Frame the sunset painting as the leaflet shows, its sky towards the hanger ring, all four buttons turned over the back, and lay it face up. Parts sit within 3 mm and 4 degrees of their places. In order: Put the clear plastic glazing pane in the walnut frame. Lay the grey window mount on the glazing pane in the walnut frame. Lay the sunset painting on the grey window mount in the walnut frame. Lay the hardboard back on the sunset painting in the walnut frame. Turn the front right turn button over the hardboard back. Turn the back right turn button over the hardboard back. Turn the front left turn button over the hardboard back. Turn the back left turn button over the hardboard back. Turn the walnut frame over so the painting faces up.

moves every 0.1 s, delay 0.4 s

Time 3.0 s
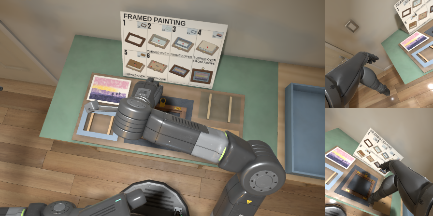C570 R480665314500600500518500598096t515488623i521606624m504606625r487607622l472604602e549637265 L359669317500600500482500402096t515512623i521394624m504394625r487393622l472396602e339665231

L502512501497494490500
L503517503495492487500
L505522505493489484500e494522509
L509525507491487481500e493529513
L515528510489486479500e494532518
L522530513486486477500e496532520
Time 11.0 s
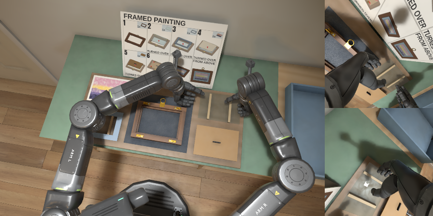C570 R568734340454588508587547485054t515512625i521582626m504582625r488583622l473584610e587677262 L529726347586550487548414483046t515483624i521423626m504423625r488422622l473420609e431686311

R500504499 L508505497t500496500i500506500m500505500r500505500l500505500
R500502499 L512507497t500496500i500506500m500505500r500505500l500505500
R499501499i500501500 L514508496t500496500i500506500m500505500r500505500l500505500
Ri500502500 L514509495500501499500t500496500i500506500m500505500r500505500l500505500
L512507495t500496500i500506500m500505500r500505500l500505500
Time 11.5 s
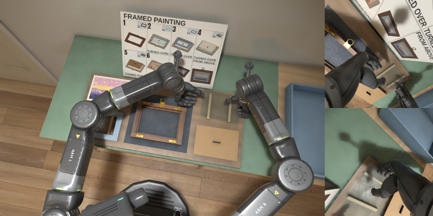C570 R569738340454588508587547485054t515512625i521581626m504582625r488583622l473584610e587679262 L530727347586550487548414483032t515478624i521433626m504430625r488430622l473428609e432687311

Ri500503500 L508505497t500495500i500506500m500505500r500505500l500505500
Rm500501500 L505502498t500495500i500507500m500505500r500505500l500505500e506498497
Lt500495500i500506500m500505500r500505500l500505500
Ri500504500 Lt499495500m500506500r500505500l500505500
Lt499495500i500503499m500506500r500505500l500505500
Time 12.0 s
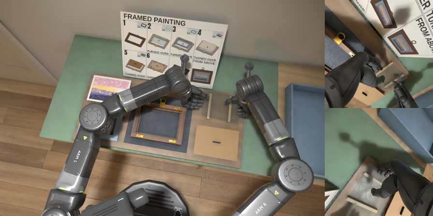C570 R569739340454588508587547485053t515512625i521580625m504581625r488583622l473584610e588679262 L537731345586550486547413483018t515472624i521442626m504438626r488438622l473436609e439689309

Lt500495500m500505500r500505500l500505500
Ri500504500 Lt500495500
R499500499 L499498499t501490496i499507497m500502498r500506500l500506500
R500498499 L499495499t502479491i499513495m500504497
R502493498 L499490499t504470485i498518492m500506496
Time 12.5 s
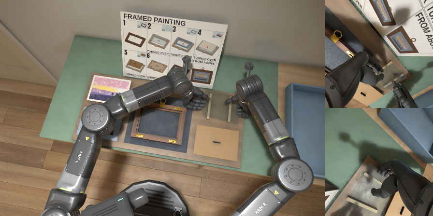C570 R569738340454588508587547485054t515512625i521581625m504582625r488583622l473584610e587679263 L538732345586549486547413483003t515465624i521449626m504446626r488445622l472444609e440689309

R505486498 L498483499
R508479497i500499500 L498479498t503470486m501506497r501505497
R510476497i500498500 L499477499i497518491r501506497
R510475497i500497500 L499480499
R509478497 L499486499
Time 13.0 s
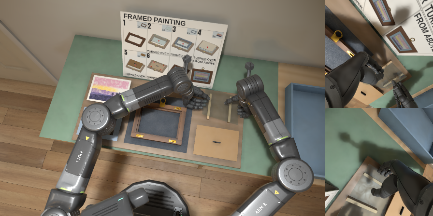C570 R570738340454588508587547485056t515512625i521584625m504582625r488583622l473584610e588679262 L538731345586549486547413483000t515463624i522452625m504451624r487452622l472451609e440688309

R507481498 L499492499
R504487498 L499495499
R502492499
R500496499
hold
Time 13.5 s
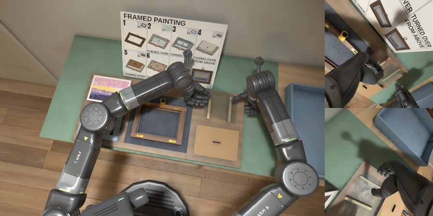C570 R575727339454588508587547485055t515512625i521582625m504582625r488583622l473584610e588675260 L538722345586550486547414483000t515463624i521451625m505452623r487454621l472451609e441684308

hold
L494499498
L489499497500500499500
R495498497500500501500 L479499495499500498500
R491498495500500502500 L470499493498499497500
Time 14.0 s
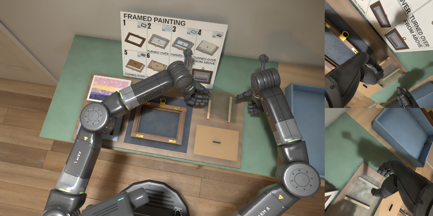C570 R576724339454588508587547485055t515512625i521582625m504582625r488583622l473584610e588674260 L538721345586550486547414483000t515463624i521451625m505452623r487454621l472451609e441683308

R484499492500500504500 L461500492498499497500e454503509
R479499489501500505500 L456500490498500496500e450504507
R476499487501501506500 L453499489497500496500e447506503
R474498486501501507500 L451499489497500496500e447508500
R472500485501500507500 L450500489497500496500e447509496
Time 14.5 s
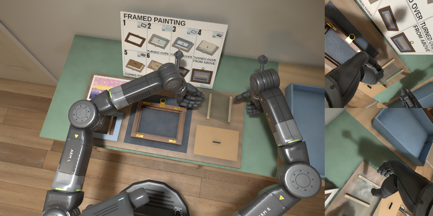C570 R574724338452587508586549485055t515512625i521582625m504582625r488583622l473584610e589674259 L529721343587547486545412485000t515463624i521451625m505452623r487454621l472451609e431684311

R472500486501500507500 L450501489497501496500e448511493
R472499486502500507500 L450499489496501496500e449510489
R472499486501500508500 L449500489496500496500e450511486
R472498486501500508500 L450499489497500495500e451510482
R473499485501500507500 L450500489497500496500e453510479
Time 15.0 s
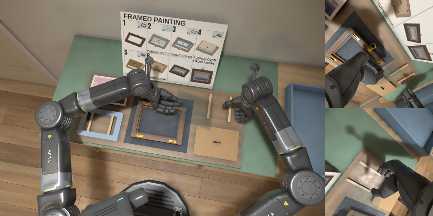C570 R561724331443581510580558486055t515512625i521582625m504582625r488583622l473584610e592675255 L506721338590540485539409489000t515463624i521451625m505452623r487454621l472451609e403687311

R472499485502500507500 L454499490497500496500e460508479
R473499486501499507500 L461500491498500497500e466507480
R473500486501499508500 L472500493499500497500e477505485
R473500487501500507500 L483500496499501498500
R475500487501500507500 L492499498
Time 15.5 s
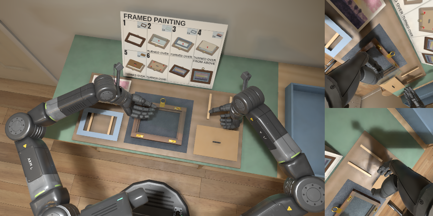C570 R547724324433573512572568487055t515512625i521582625m504582625r488583622l473584610e595677251 L481721332593533484532405494000t515463624i521451625m505452623r487454621l472451609e378692303

R479499489501500506500e501500498
R486499491501500504500
R491499494501500503500
R495499497
hold
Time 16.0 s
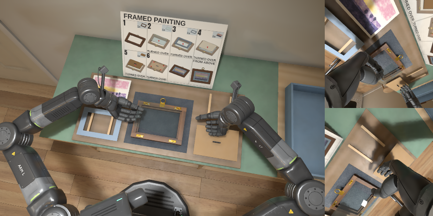C570 R534724318425564513563577488055t515512625i521582625m504582625r488583622l473584610e597679249 L470721330594529483529404495000t515463624i521451625m505452623r487454621l472451609e366694295

hold
R500499499
hold
hold
hold
R501500499 L500499499
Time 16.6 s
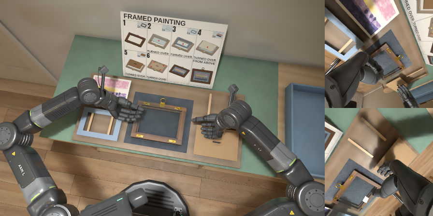C570 R530724316422561514560579489055t515512625i521582625m504582625r488583622l473584610e597679248 L470721330594529483529404495000t515463624i521451625m505452623r487454621l472451609e366694296

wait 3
L501503499
L501507499
L501512499
L501513499
L500512499
L500509499
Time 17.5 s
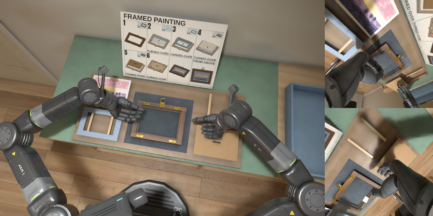C570 R530724316422561514560579489055t515512625i521582625m504582625r488583622l473584610e597679248 L471722330594529483529404495000t515463624i521451625m505452623r487454621l472451609e367694296

L500505501
L500502502
L500500502
L500500502
L500500501
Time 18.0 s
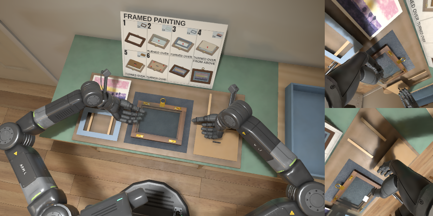C570 R530724316422561514560579489055t515512625i521582625m504582625r488583622l473584610e597679248 L471728330594529483529404496000t515463624i521451625m505452623r487454621l472451609e367697296

L500500499501500499500
L500502498503500499500
L499503497505500499500
L498505496505500499500
L498505496505499499500
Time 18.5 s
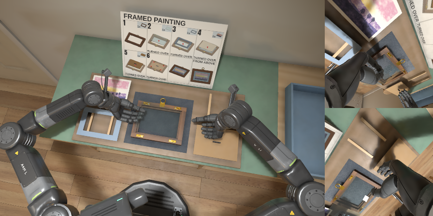C570 R530724316422561514560579489055t515512625i521582625m504582625r488583622l473584610e597679248 L471729331594529482529404496000t515463624i521451625m505452623r487454621l472451609e367697296

L499504496504499499500
L499502497503500499500
hold
hold
hold
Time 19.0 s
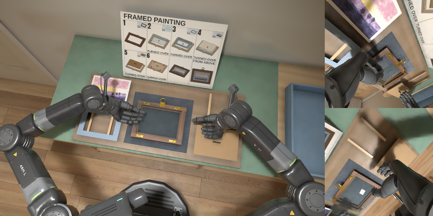C570 R530724316422561514560579489055t515512625i521582625m504582625r488583622l473584610e597679248 L471731330595529485527404489000t515463624i521451625m505452623r487454621l472451609e365699294

L500499499500500503500t501484494i499510496m500502499r501502499
L501499499501499505500t500499500i500501500m500501500r500501500
L503498499501499510500t500501500i500499500m500499500r500499500l500499500
L504498498501499513500t500501500i500498500m500498500r500498500l500498500
L505497499501499516500t500501499i500494501m500497499r500497500l500497500
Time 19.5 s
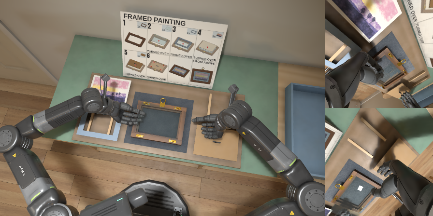C570 R530724316422561514560579489055t515512625i521582625m504582625r488583622l473584610e597679248 L471732329595529486527405486000t515463624i521451625m505452623r487454621l472451609e364699293

L504498498501499517500t500501499i500496500m500497500r500497500l500496500e524480515
L505498498501499517500t500507499i501484500m500489501r500488500l499488500
L505498498501499517500t500514500i501478499m500488501r500482501l500482500
L505498499501499518500i500475496m499488501r500486500l499484500
L505497499502499518500t500505501i499489499m499489501r500492499l501490500
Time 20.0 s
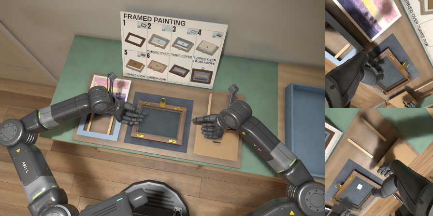C570 R530724316422561514561579489055t515512625i521582625m504582625r488583622l473584610e597679248 L472732329587548487546412486002t515466624i521450625m505449623r487451622l472449609e370694298

L505498498502499517500t500499500i499499501r500494499l501495500
L505498498501499517500
L504499498501499517500
L504500499501500516500
L502502499502500514500
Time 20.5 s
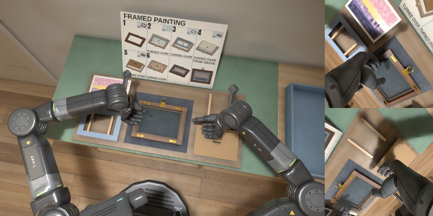C570 R531724316422561514560579489055t515512625i521582625m504582625r488583622l473584610e597679248 L474733329569572490571431485034t515479624i521426624m504433625r487434621l472430609e384685305

L500504499502500512500
L497505499502499510500
L495504500501500508500e511495501
L493502500501500505500
R499498499 L492501500501500503500
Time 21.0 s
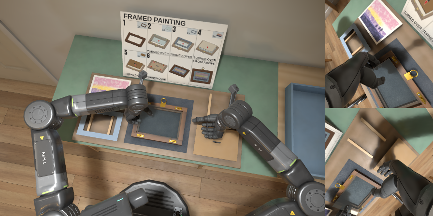C570 R531724316422561514560579489055t515512625i521582625m504582625r488583622l473584610e597679248 L475734329548587491586451485032t515476624i521430625m504430625r487429621l473427609e399679309

L491500500
L492500501
L493499501
hold
L497499500
